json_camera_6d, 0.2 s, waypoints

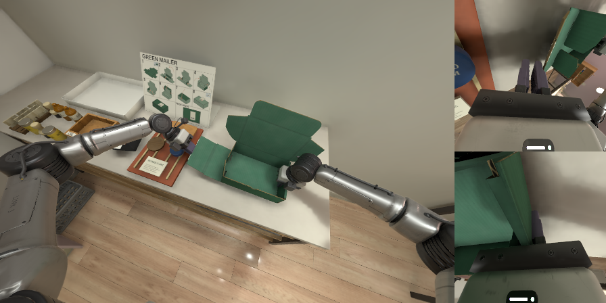R 234 136 647, -14 48 86, 94 35 -4, 9. L -152 -5 667, 58 58 57, 75 -11 -65, 8. Base. Head 18 58. Camera 1472, 0 -53 -85
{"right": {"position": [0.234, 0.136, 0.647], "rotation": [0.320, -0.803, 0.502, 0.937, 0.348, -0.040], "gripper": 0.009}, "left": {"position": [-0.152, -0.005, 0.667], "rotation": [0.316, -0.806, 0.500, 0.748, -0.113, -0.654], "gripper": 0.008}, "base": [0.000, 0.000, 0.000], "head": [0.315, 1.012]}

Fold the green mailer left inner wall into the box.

{"right": {"position": [0.234, 0.139, 0.650], "rotation": [0.320, -0.805, 0.500, 0.936, 0.349, -0.038], "gripper": 0.000}, "left": {"position": [-0.132, -0.005, 0.654], "rotation": [0.316, -0.806, 0.501, 0.709, -0.150, -0.689], "gripper": 0.044}, "base": [0.000, 0.000, 0.000], "head": [0.315, 1.012]}
